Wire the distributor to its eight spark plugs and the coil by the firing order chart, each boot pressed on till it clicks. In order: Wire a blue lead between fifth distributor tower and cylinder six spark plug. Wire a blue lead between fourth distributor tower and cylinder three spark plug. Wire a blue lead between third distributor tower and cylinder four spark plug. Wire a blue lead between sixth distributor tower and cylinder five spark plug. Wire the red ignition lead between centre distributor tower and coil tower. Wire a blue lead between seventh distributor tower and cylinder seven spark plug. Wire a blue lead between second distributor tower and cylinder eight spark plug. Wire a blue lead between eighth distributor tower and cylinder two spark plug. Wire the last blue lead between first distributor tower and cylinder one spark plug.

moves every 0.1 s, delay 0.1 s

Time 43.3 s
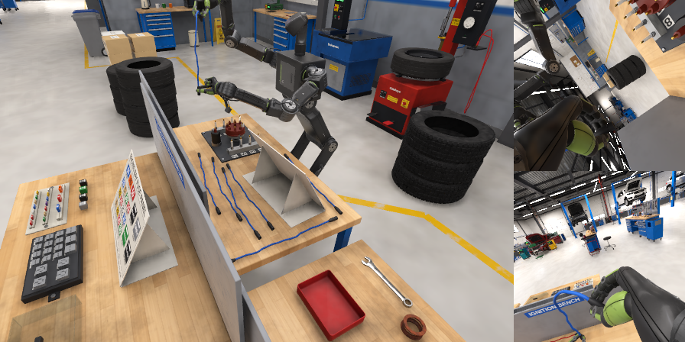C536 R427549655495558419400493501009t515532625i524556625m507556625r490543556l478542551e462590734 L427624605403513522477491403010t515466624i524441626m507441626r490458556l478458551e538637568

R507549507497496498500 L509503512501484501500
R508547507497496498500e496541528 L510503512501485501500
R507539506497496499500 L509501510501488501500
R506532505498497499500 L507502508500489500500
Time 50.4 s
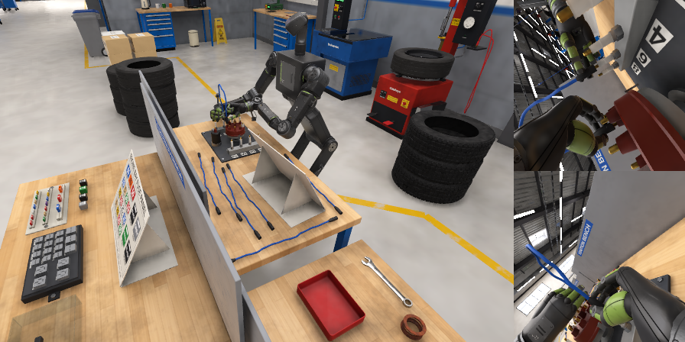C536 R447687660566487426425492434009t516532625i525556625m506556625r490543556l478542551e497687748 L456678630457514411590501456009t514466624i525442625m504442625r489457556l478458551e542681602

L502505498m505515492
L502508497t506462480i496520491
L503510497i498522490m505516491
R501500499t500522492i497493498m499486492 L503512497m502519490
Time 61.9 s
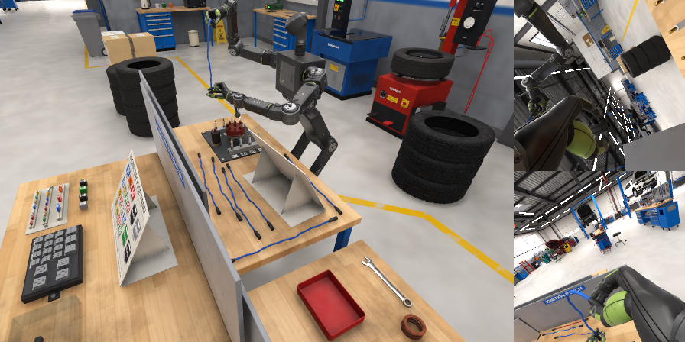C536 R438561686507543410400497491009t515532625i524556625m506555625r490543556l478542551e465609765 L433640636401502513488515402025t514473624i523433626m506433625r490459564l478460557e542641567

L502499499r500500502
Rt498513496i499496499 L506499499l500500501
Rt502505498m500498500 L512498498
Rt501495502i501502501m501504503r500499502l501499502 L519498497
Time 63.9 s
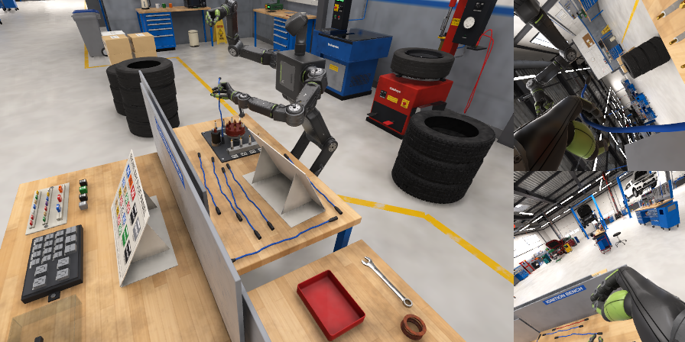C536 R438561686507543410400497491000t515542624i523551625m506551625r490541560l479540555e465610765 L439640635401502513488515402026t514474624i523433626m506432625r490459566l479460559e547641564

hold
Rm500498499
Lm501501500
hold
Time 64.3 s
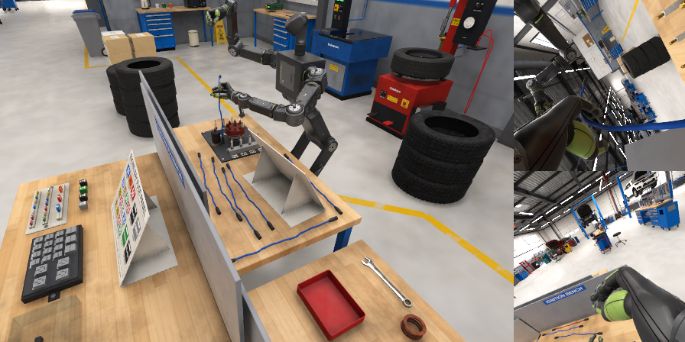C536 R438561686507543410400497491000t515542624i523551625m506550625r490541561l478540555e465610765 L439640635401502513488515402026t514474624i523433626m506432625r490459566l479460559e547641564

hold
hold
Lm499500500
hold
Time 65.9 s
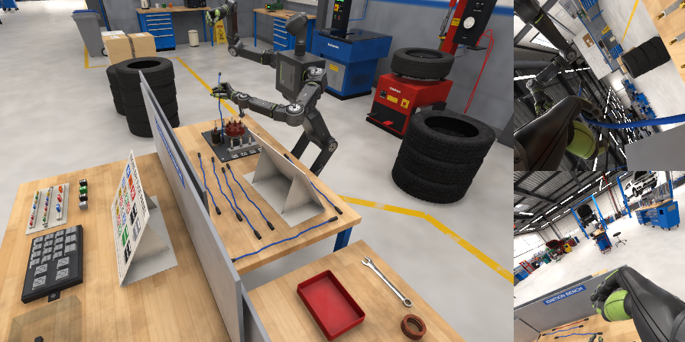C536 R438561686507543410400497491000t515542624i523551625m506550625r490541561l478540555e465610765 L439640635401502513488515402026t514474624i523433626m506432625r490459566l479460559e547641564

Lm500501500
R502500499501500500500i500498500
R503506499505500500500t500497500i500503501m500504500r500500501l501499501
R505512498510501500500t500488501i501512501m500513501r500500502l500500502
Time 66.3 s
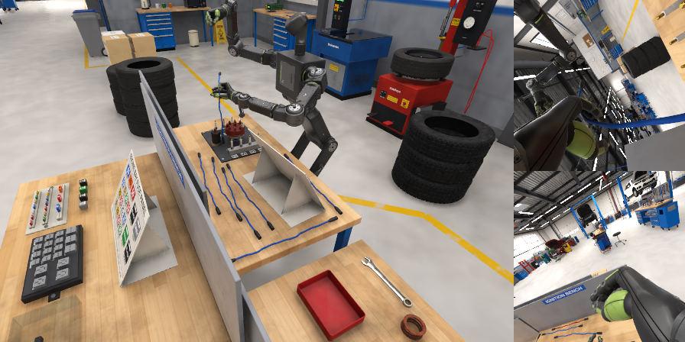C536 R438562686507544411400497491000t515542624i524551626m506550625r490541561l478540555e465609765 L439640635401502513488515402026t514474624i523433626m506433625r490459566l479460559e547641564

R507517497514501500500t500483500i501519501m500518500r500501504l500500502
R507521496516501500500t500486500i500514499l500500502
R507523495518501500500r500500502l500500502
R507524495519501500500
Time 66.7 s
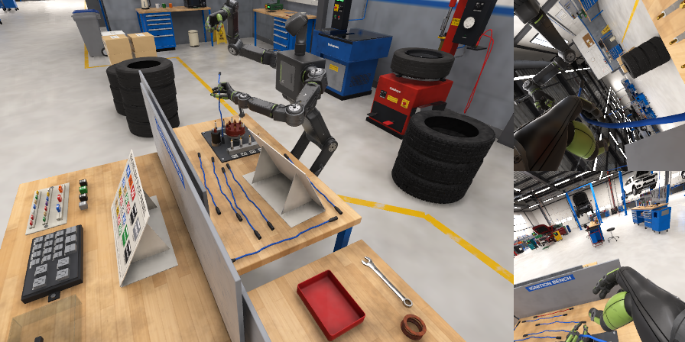C536 R440571685506562422400499492027t515526624i524568626m506568625r490542565l478540558e465607764 L439640635401502513488515402026t514474624i523433626m506433625r490459566l479460559e547641564

R507525495519501500500i500501500r500499501l500500501
R508525496519501500500e501488496
R508525495520500500500l501499501e504485501 Lm500499500
R508525496519500500500e505483500
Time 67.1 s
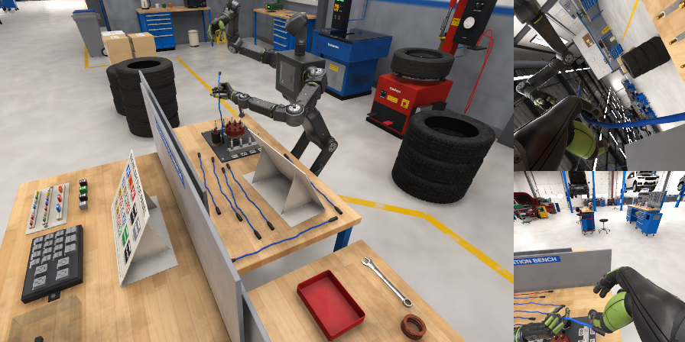C536 R443583684505581442400501493030t515524624i524569625m506569625r490541566l478540559e464603762 L439640635401502513488515402026t514474624i523433626m506433625r490459566l479460559e547641564

R508526496519501500500e504483498
R507526495519501500500e504482496
R507526494519501500500e503483493
R507528495518501500500e501487491
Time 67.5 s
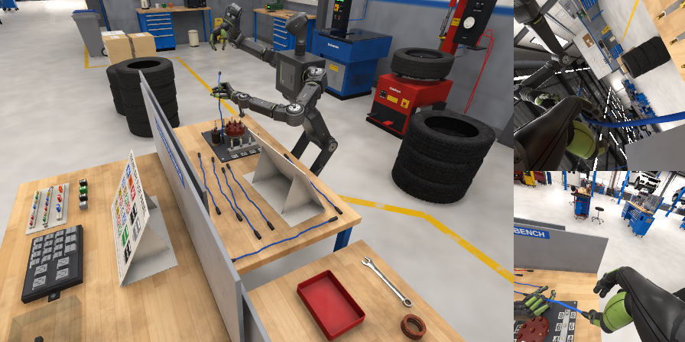C536 R445595684505594467400503494030t515524624i524569625m506569625r490540566l479539560e466596762 L439640635401502513488515402026t514474624i523433626m506432625r490459566l479460559e547641564

R506530496516501500500e502488494
R505533497513501500500e503490498
R504533498509500500500e504493502 Lm500501500
R503530499506500500500e502499503
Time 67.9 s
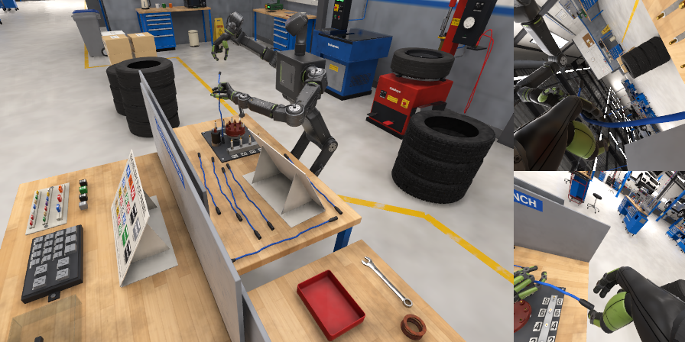C536 R447609683505599489400505496030t515524624i524569625m506569625r490540566l479539560e468591759 L439640635401502513488515402026t514474624i523433626m506432625r490459566l479460559e547641564

R502522500e500504503
R501514500
R501507500
hold
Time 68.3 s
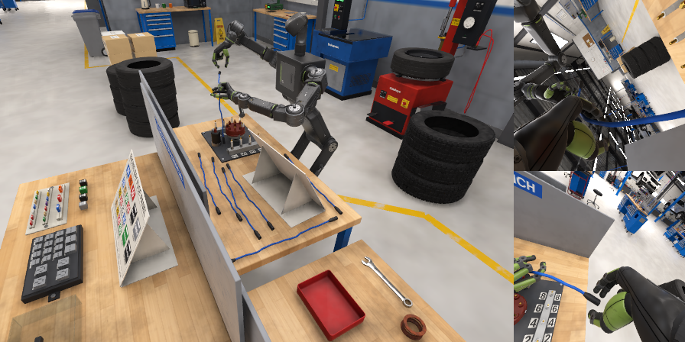C536 R447617683505600492400505497030t515524624i524569625m506569625r490540566l479539560e468591761 L439640635401502513488515402026t514474624i523433626m506433625r490459566l479460559e546641564

hold
hold
Lm500499500
hold
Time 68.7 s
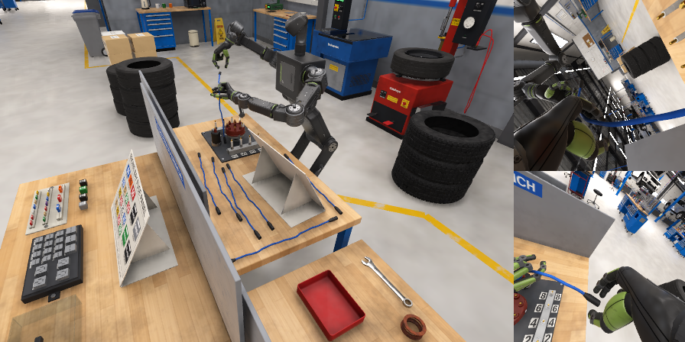C536 R447618683505600492400505497030t515524624i524569625m506569625r490540566l479539560e468592761 L439640635401502513488515402026t514474624i523433626m506433625r490459566l479460559e547641564

hold
hold
hold
hold
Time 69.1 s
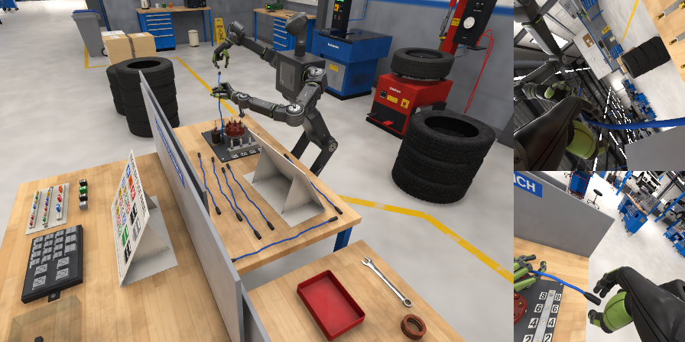C536 R447618683505600492400505497030t515524624i524569625m506569625r490540566l479539560e468592761 L439640635401502513488515402026t514474624i523433626m506432625r490459566l479460559e547641564

hold
Lm499500500
hold
hold
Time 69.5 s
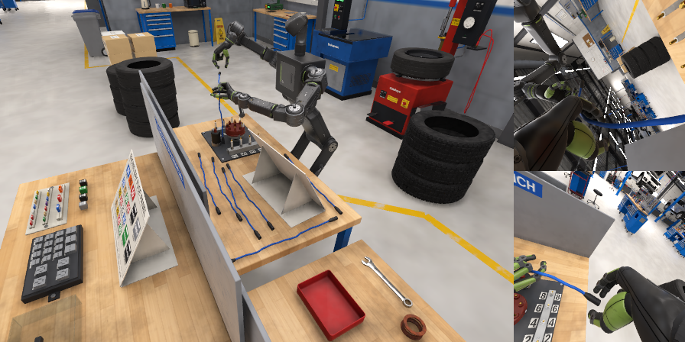C536 R447618683505600492400505497030t515524624i524569625m506569625r490540566l479539560e468592761 L439640635401502513488515402026t514474624i523433626m506432625r490459566l479460559e547641564

hold
hold
Lm501501500
hold
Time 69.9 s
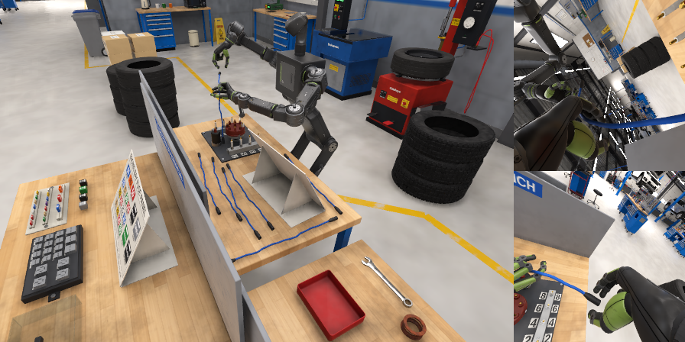C536 R447618683505600492400505497030t515524624i524569625m506569625r490540566l479539560e468592761 L439640635401502513488515402026t514474624i523433626m506432625r490459566l479460559e547641564

hold
hold
hold
hold
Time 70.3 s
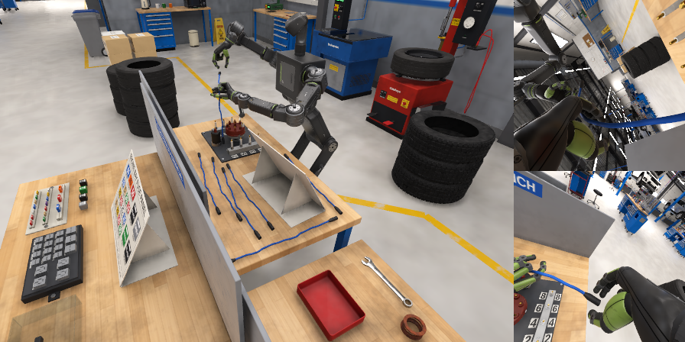C536 R447618683505600492400505497030t515524624i524569625m506569625r490540566l479539560e468592761 L439640635401502513488515402026t514474624i523433626m507433625r490459566l479460559e547641564

R501500500t500501500i500499500m500499500
R497504498501500500500t500503500
R493508496503500500500t501509498i499496499m500496499r500500498l500500498 Lm500499501
R491511495503500500500t500503500i500498500m500498500r499500500l500500499
R492514496503500499500t500508498i499495499m500495499r500500498l500500498
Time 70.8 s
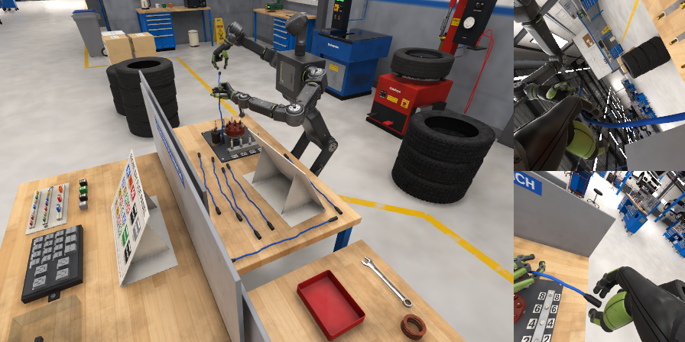C536 R446620683505600494400505497025t515528624i524567625m506567625r490540565l479539559e467592760 L439640635401502513488515402026t514474624i523433626m507433626r490459566l479460559e547641564

R495514498t499496501i500501501m500501501r500500501l500500501 Lm499500500
R500513499
R502509500 Lm500500499
R502506500
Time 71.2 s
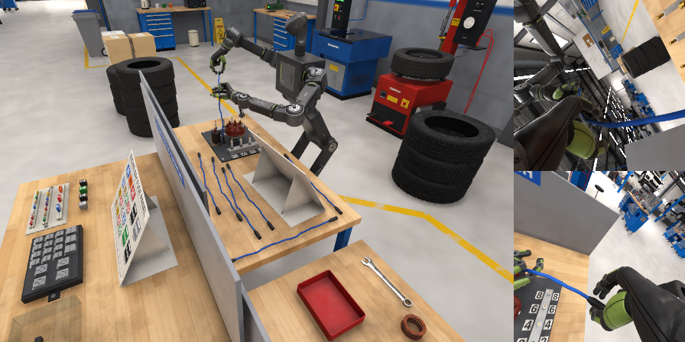C536 R443626681506600497400506496023t515529624i523566625m506566625r490540565l479539559e466595758 L439640635401502513488515402026t514474624i523433626m506432626r490459566l479460559e547641564

Rm500501500 Lm500500499
hold
hold
R501498499501500501500t500505500i500494500m500494500
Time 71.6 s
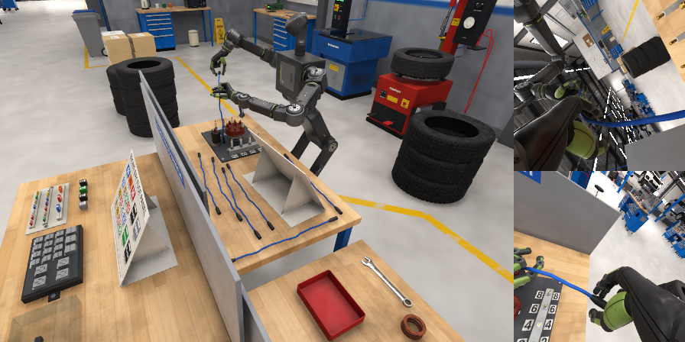C536 R443628681506600497400506497026t515527624i523567626m506567626r490540566l479539559e466595759 L439640635401502513488515402026t514474624i523433626m506432625r490459566l479460559e547641564

R501497498
R502497498t500505500i500493499m500494499
Rt500504500i500493499m500494499
Rt500504500m500495500 Lm500500501
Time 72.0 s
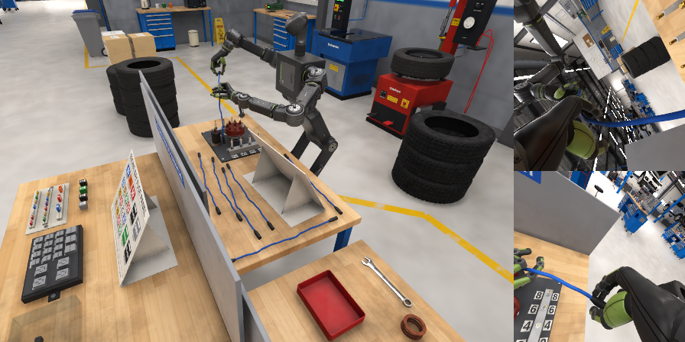C536 R443628681505600498400505497015t515531624i523561626m506561625r490540566l479539559e465595758 L439640635401502513488515402026t514474624i523433626m506433625r490459566l479460559e547641564

Rt500499500i500496500m500501500
Rt501507498i500499499m500498499
Rt502515495i499496498m500495497r500500497l500500498
Rt502521493i498493497m500491496l501500497
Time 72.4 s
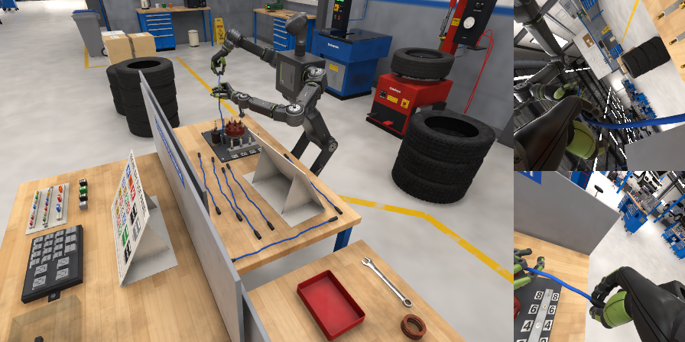C536 R443628681505600498400505497013t515531625i524557626m506560625r490540566l479539559e465595758 L439640635401502513488515402026t514474624i523433626m506432626r490459566l479460559e547641564

Rt502518494i498492497r500500497
Ri498491497m499491496r500500497l501501497
Rr500500497 Lm501501499
Rr500500497l500500498
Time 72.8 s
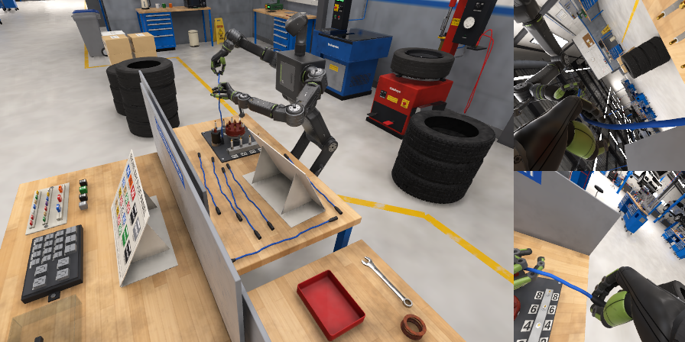C536 R443628681505600498400505497009t515534624i523558625m507559625r490540562l479539556e465595758 L439640635401502513488515402026t514474624i523433626m506432626r490459566l479460559e547641564

Rr500500497l500500498
hold
Rr500501498l500501498
Lm499499500
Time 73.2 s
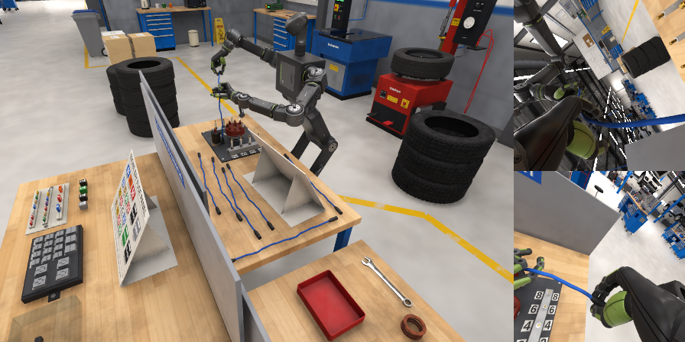C536 R443628681505600498400505497009t515534624i523558625m506559625r490540559l479540553e465595758 L439640635401502513488515402025t514474624i523433626m507433625r490459566l479460559e547641564

hold
Rt501517494r499501499l500501499
hold
Lm500500501
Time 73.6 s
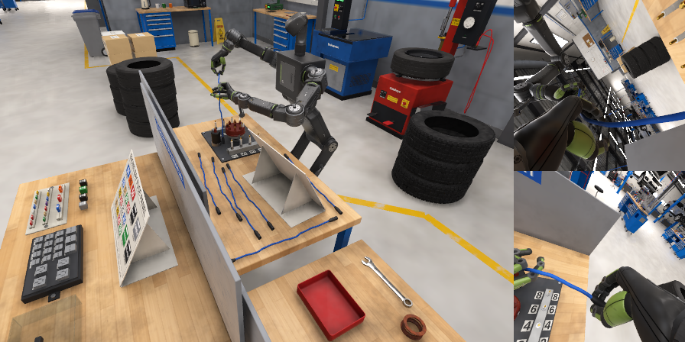C536 R443628681505600498400505497009t515534624i523558625m506559625r490541557l478541552e465595758 L439640635401502513488515402026t514474624i523433626m506433625r490459566l479460559e547641564

Rr500501499
hold
hold
Lt501507500i500493500m500493500
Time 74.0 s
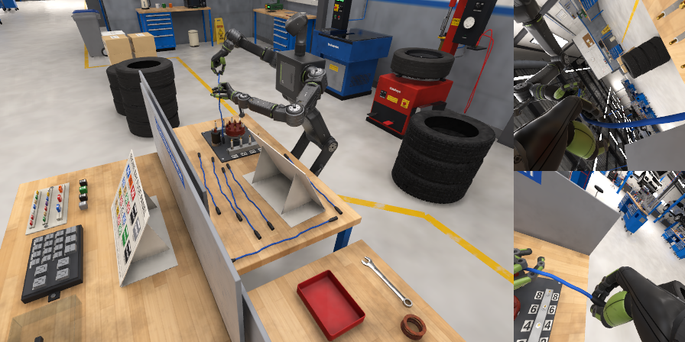C536 R443628681505600498400505497009t515534624i523558625m506559625r490542556l478542551e465595758 L439640635401502513488515402026t514474624i523433626m506432626r490459566l479460559e547641564

Lt501509500i500491500m500489499
Lm500489499
Lm499492499
hold
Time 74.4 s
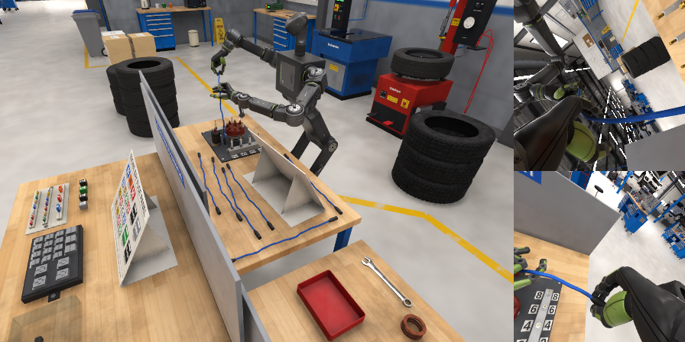C536 R443628681505600498400505497009t515534624i523558625m506559625r490542556l478542551e465595758 L439640635401502513488515402043t515481624i523425626m506423625r490459566l479460559e547641564

Lm500499500
L503499500m500501500
L509499500m500502500
L515498499m500502500
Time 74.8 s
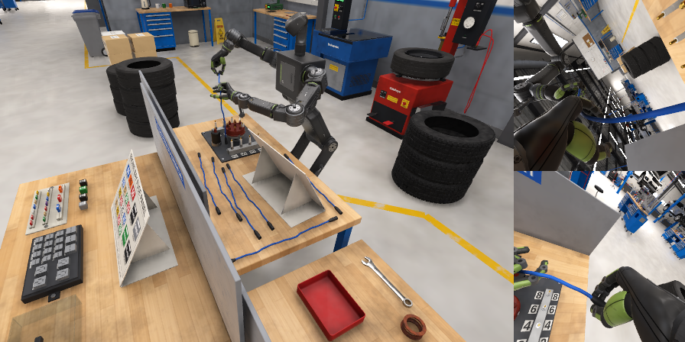C536 R443628681505600498400505497009t515534624i523558625m506559625r490542556l478542551e465595758 L439640635401502513488515402046t515483624i523424626m506419625r490459566l479460559e547641564

L521498498m500503501
L525498497m500503501
L527498497m500503500
L528498498m500503500
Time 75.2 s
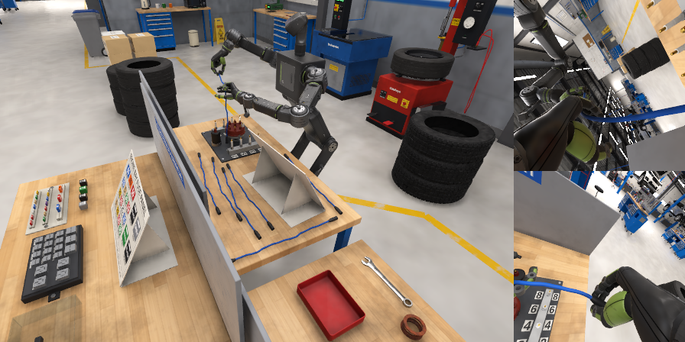C536 R443628681505600498400505497009t514534624i523557625m506559625r490542556l478542551e465595758 L447639635401502512488515402045t515483624i523424626m506422626r490459566l479460559e553642561

L529498498
L528498498m500502500
L524498498
L520498499
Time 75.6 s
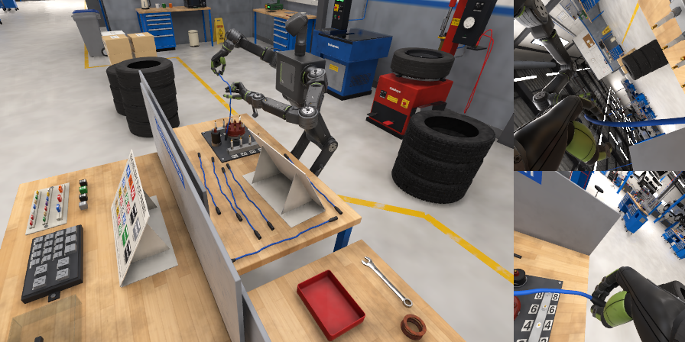C536 R443628681505600498400505497009t514534624i523557625m506559625r490542556l478542551e465595758 L459639634401502512488515402044t515483624i523424626m506424626r490459566l479460559e563642557

L514498499
L510499499m500501499
hold
hold
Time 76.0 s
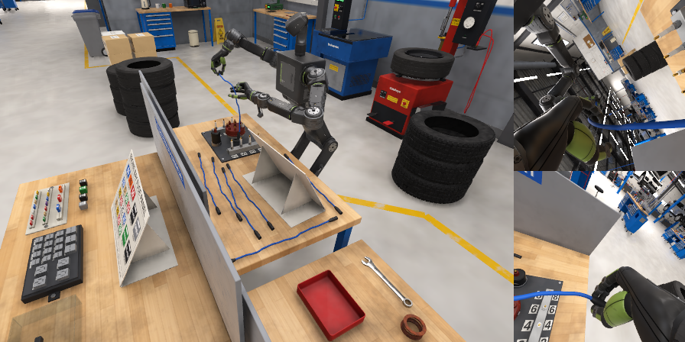C536 R443628681505600498400505497009t514534624i523557625m506559625r490542556l478542551e465595758 L465639633401502512488515402044t515483624i523424626m506424626r490459566l479460559e568642556

hold
hold
hold
hold
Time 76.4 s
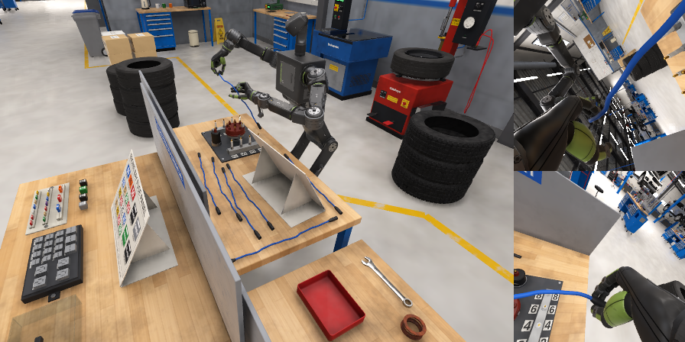C536 R443628681505600498400505497009t514534624i523557625m506559625r490542556l478542551e465595758 L465639633401502513488515402044t515483624i523424626m506424625r490459566l479460559e568642556

hold
hold
hold
hold
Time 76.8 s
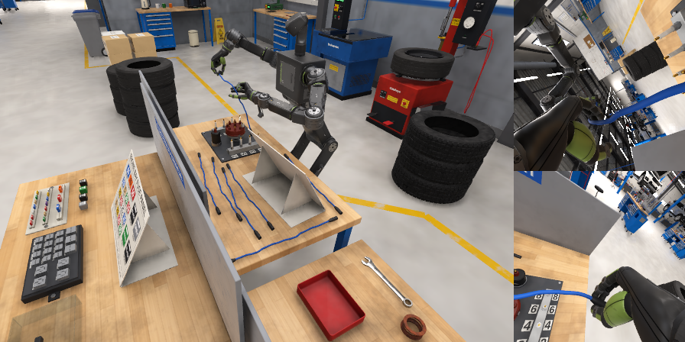C536 R443628681505600498400505497009t514534624i523557625m506559625r490542556l478542551e465595758 L465639633401502513488515402044t515483624i523424626m506424625r490459566l479460559e568642556

hold
hold
hold
Lm500500501
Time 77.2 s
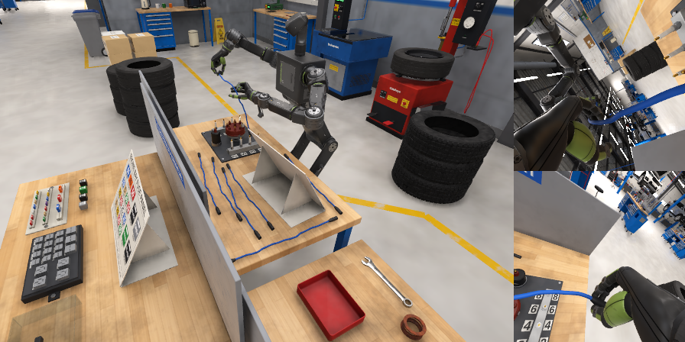C536 R443628681505600498400505497009t514534624i523557625m506559625r490542556l478542551e465595758 L465639633401502513488515402044t515483624i523424626m506424625r490459566l479460559e568642556

hold
hold
Lm500500499
hold
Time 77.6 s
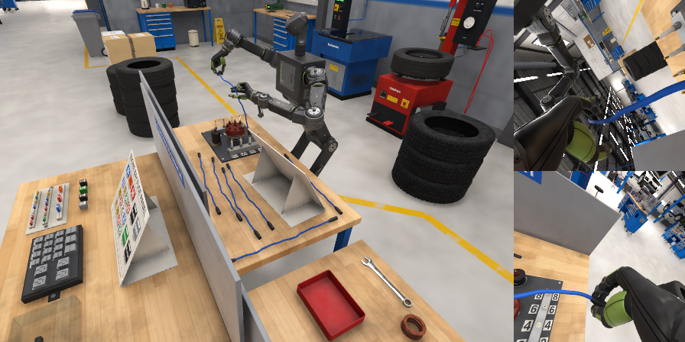C536 R443628681505600498400505497009t514534624i523557625m506559625r490542556l478542551e465595758 L465639633401502513488515402044t515483624i523424626m506423626r490459566l479460559e568642556

hold
hold
hold
Lm500501500
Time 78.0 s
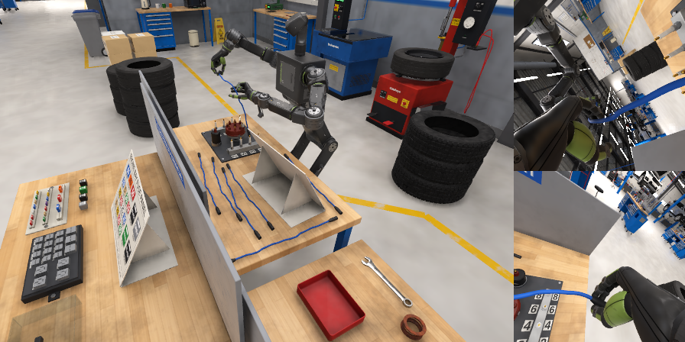C536 R443628681505600498400505497009t514534624i523557625m506559625r490542556l478542551e465595758 L465639633401502513488515402044t515483624i523424626m507423625r490459566l479460559e568642556

Rt504517494r500501500
Lm499501500
hold
hold
